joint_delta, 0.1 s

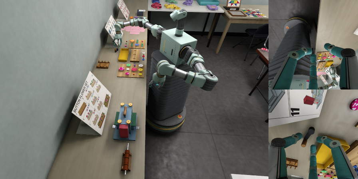R joints 85 92 -99 66 -99 88 -8, 326 -699 65, 15 14 -98, -68 73 0, 37, tips 0 -43 146, 16 10 148, -15 9 148. L joints 108 66 -94 117 -92 100 21, 388 256 235, -7 -37 -93, 100 0 -8, 29, tips 0 43 147, 10 -6 147, -11 -6 146. Torso joints 335. Base. Camera 933 986 1056, -32 -64 -70, -90 44 0

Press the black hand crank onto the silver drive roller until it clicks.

R500500500500500500500493t500500500i494496498m505497498 L500500500500500500500499t500500500i500500500m500500500 B500500500
